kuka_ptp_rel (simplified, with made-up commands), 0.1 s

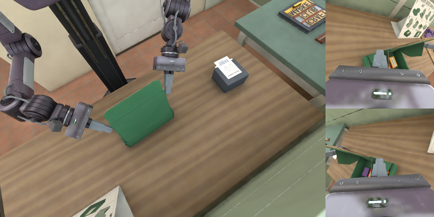R joints -7 0 15 104 -63 -37 38, 505 -129 200, 60 56 -57, 40 -83 -40, 0. L joints 66 61 -112 108 6 -11 98, 509 126 199, 60 -56 -57, -40 -83 40, 0. Torso joints 902. Base. Camera 783 -28 732, -38 17 -91, 58 81 -9

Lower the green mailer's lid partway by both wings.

R: PTP_REL {A1 -2.43, A2 -0.29, A3 0.13, A4 0.78, A5 0.84, A6 1.04, A7 -1.55}
R: GRIP(0.5)
L: PTP_REL {A1 -1.70, A2 0.31, A3 -0.58, A4 0.50, A5 1.94, A6 -0.31, A7 -1.55}
